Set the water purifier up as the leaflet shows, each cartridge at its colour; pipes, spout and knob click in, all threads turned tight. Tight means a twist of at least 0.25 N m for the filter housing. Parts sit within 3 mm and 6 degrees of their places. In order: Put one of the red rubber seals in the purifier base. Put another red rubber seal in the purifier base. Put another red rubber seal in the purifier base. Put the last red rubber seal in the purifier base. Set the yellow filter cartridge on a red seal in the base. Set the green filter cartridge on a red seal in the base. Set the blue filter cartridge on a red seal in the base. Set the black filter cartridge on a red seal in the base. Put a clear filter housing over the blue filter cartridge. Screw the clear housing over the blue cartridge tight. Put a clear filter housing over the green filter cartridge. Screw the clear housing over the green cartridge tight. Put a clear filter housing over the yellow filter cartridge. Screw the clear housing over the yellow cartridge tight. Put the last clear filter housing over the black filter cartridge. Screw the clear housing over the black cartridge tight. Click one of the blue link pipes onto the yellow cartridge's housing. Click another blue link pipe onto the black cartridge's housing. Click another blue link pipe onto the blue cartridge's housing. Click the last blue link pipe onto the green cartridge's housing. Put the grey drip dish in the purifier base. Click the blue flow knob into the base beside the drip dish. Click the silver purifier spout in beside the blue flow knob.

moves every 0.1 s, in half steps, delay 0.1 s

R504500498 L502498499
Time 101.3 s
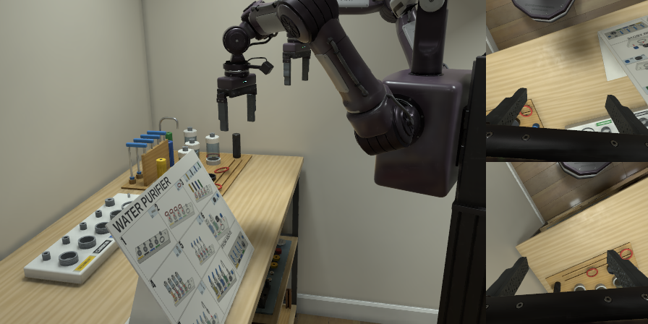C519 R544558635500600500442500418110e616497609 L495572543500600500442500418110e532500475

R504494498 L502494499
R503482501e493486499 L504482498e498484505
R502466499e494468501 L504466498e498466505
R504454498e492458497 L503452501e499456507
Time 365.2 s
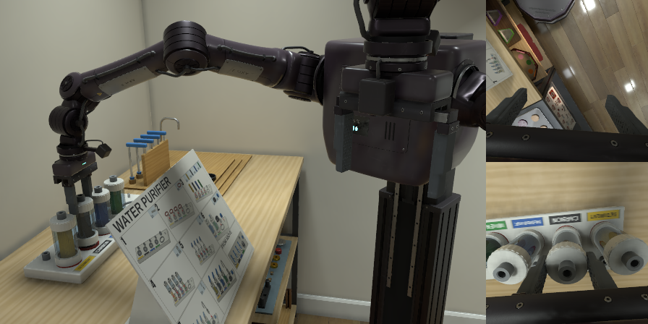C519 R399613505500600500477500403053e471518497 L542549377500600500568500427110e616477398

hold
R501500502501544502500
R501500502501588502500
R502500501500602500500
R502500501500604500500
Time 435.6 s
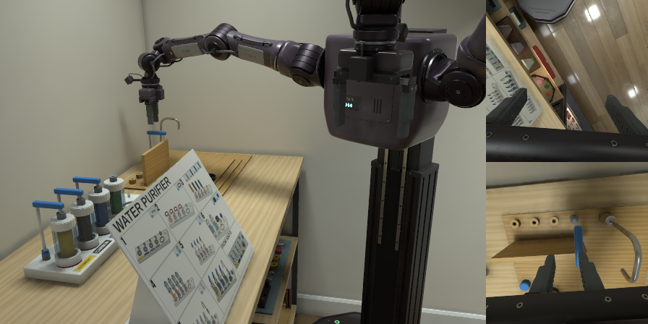C519 R415598661499600499522501597032e485524623 L552549435500600500568500427110e626478456

R506516506502500499500
R504506501
hold
hold
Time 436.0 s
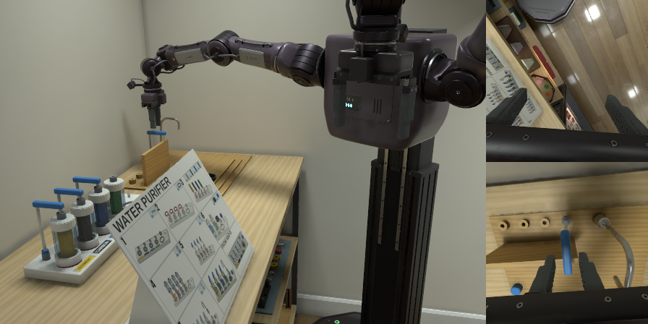C519 R415602665500600500523500597032e486528625 L552549435500600500568500427110e626478456

R504498499
R505504496501502502500
R505514496501504502500
R506524498500504500500
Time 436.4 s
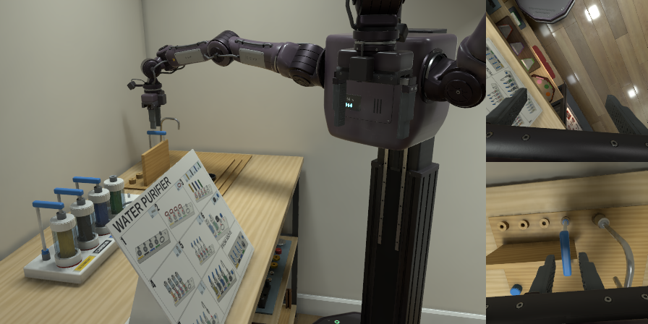C519 R416603665500600500523500597032e486528624 L552549435500600500568500427110e626478456

R506534498
R506532500
R504522501
R504510499
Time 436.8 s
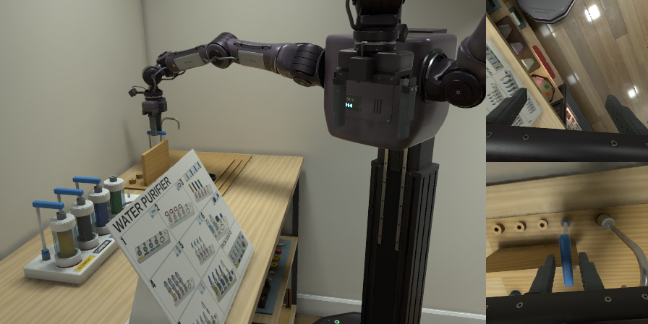C519 R416610665500600500525500597032e485530624 L552549435500600500568500427110e626478456

R503502497
R504498499
hold
R504498501500500500468
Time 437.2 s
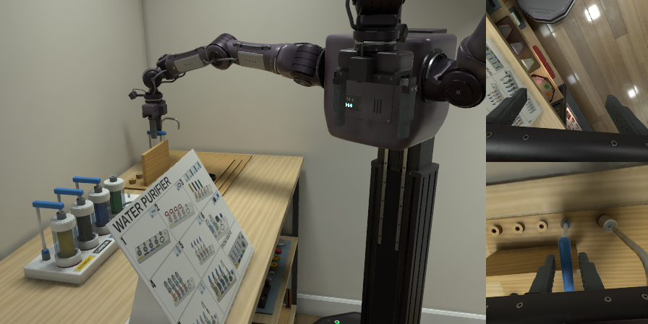C519 R416611665500600500525500597032e485530624 L552549435500600500568500427110e626478456

R504496499
hold
hold
hold
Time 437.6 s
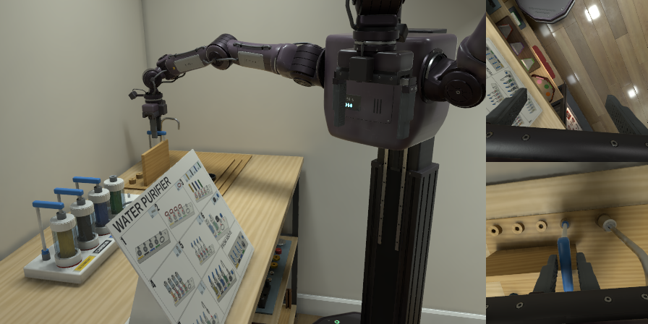C519 R416611665500600500525500597014e485530624 L552549435500600500568500427110e626478456

hold
hold
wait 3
R508496498
hold
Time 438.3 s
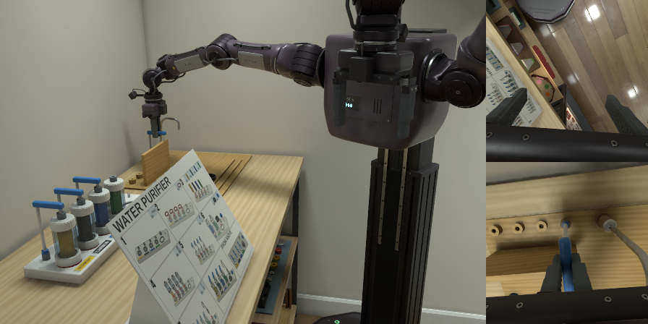C519 R416611665500600500525500597013e485530624 L552549435500600500568500427110e626478456

hold
hold
R506476498
R505456494
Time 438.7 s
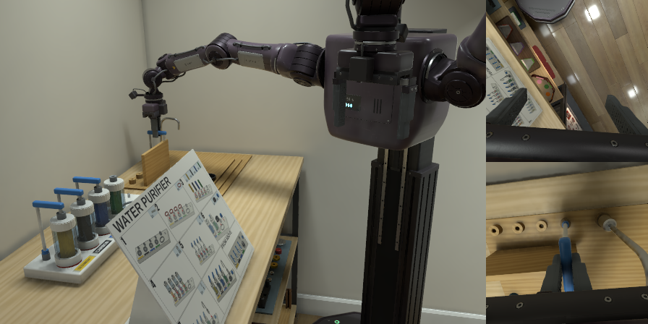C519 R416610665500600500525500597013e485529624 L552549435500600500568500427110e626478456

R502446472
R498446446
R495452420
R493464402
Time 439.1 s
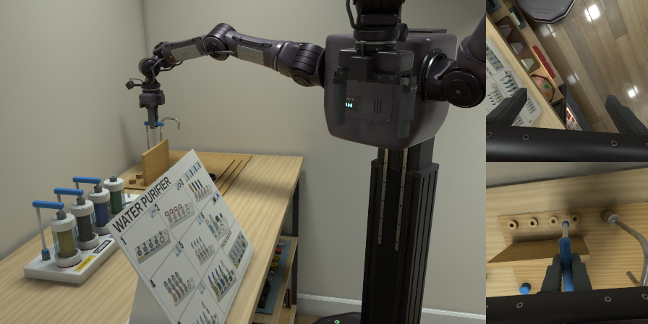C519 R414599654500600500525500597013e482519614 L552549435500600500568500427110e626478456

R493474395
R493480395
R492484398500498500500
R491486396
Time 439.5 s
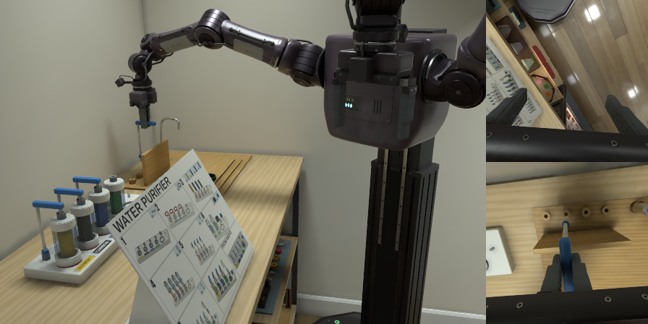C519 R412594631500600500524500597013e479511594 L552549435500600500568500427110e626478456

R491488394
R490488392
R491490394
R491492396
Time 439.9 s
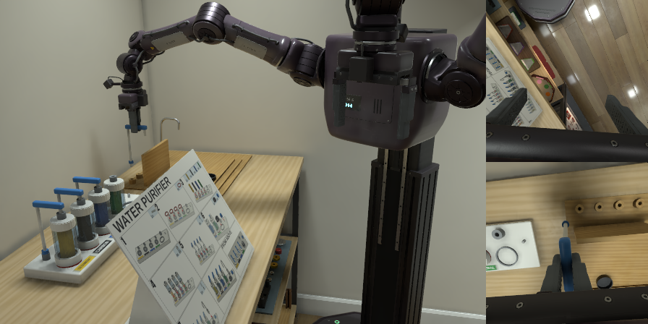C519 R409593610500600500524500597013e479507582 L552549435500600500568500427110e626478457

R489492397
R489492395
R491494394500498500500
R491496394
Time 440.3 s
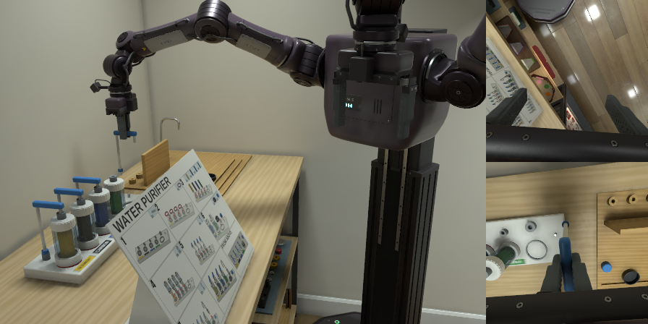C519 R406592587500600500524500597013e481506572 L552549435500600500568500427110e626478457

R489498395
R489500397
R491504396
R493510400498498501500
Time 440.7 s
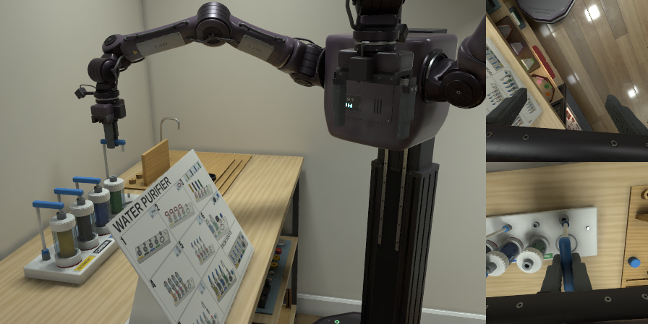C519 R403592561500600501523499597013e481509564 L552549435500600500568500427110e626477457

R492518412
R494526433
R499528461
R502524485
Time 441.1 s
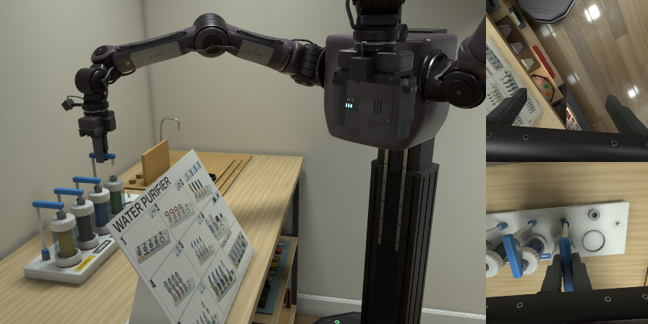C519 R401598545501600500522500597013e479516562 L552549435500600500568500427110e626477457

R505512496
hold
hold
hold
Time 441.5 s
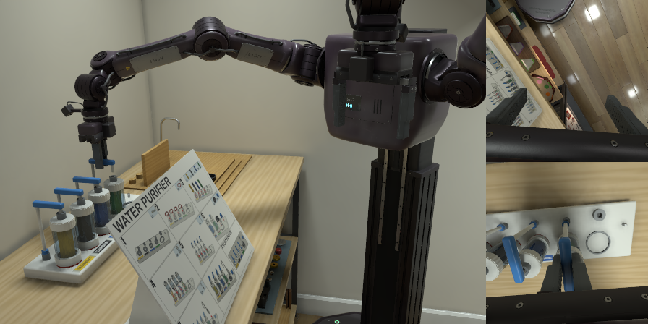C519 R401600545500600500522500597013e479517562 L552549435500600500568500427110e626477457

hold
R502502501
R501506502
R503508503
R504508501
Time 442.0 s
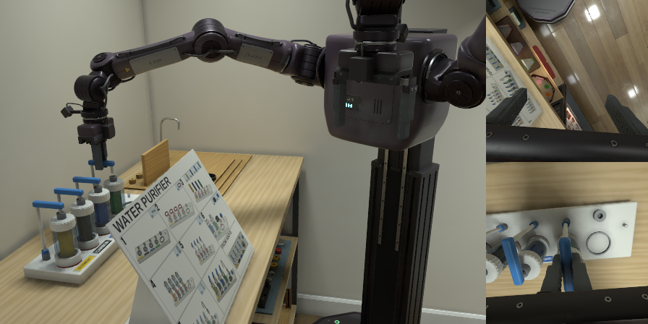C519 R400601545500600500522500597013e479518562 L552549435500600500568500427110e626477457

R504508501
R504508501
R504510501
R504510501
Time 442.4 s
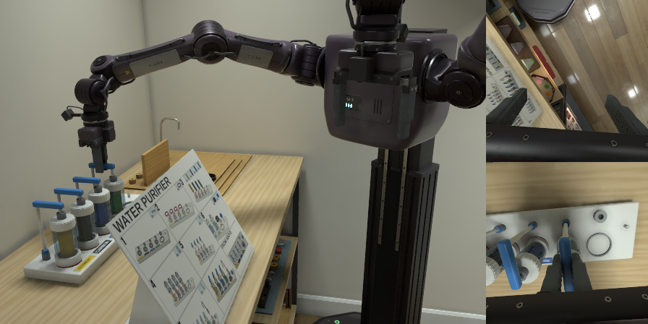C519 R400603545500600500522500597013e478519562 L552549435500600500568500427110e626477457

R504516501
R502516499
R502510499
R504508501
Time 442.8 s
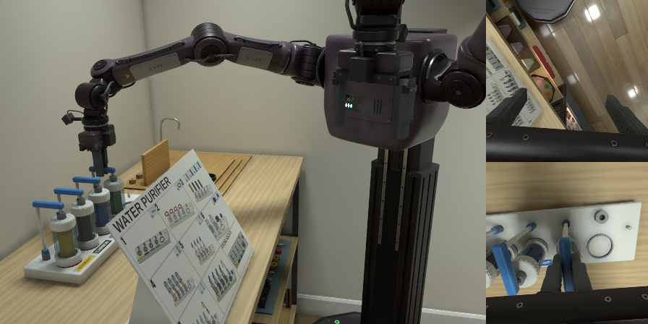C519 R400606545500600500522500598013e478520562 L552549435500600500568500427110e626477457

R504514501
R504518501
R502522501
R502528501
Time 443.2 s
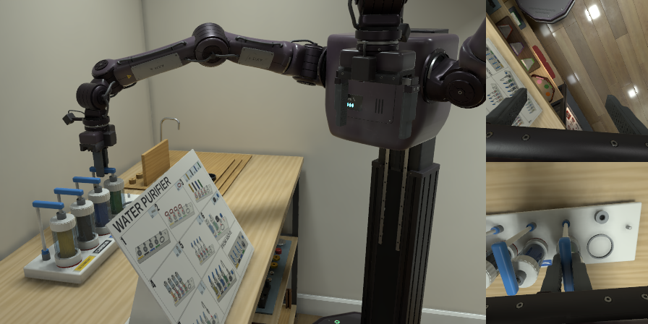C519 R401606545499600500522500598013e478521562 L553549435500600500568500427110e626477456

R500500500500500500500
hold
R502500499
hold
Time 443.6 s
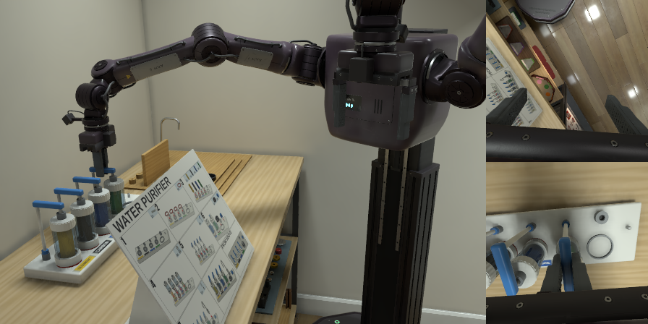C519 R400606545500600500522500598013e478521562 L552549435500600500568500427110e626478456

hold
hold
R504496499
R504494499
R504492499
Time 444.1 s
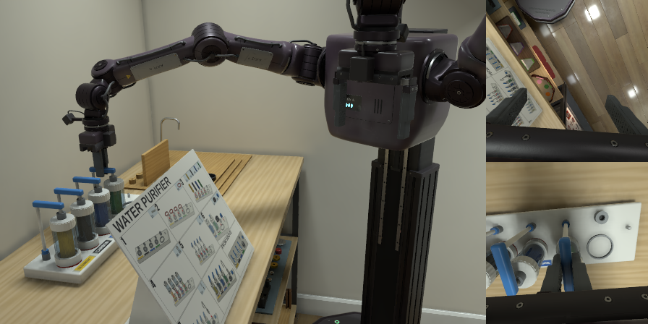C519 R400606545500600500522500598013e478520561 L552549435500600500568500427110e626478457

hold
hold
R504496501
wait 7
R504498501500500500519
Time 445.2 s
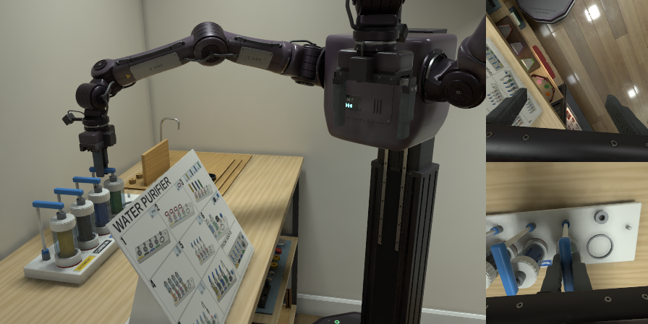C519 R400606545500600500522500598013e478520561 L552549435500600500568500427110e626477457

hold
hold
hold
hold
hold
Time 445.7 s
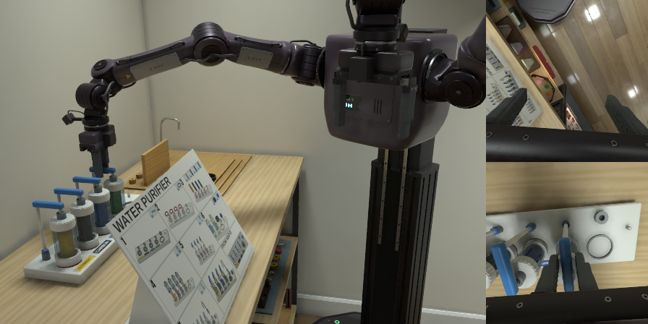C519 R400606545500600500522500597030e478520561 L552549435500600500568500427110e626477457

R506492500
R506470500
R507450504
R520448517
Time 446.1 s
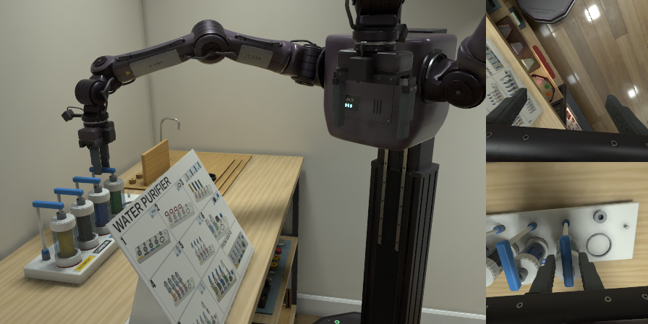C519 R401600546500600500522500597032e479517562 L552549435500600500568500427110e626477457

R536460535500500500509
R553480559
R566500580500502500524
R570512587
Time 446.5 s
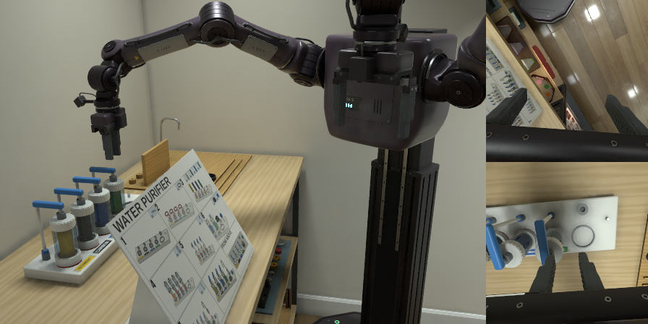C519 R411596558500600500523500597033e486505555 L552549435500600500568500427110e626477457

R570518587500502500537
R570522585
R570526585502502499509
R567528584
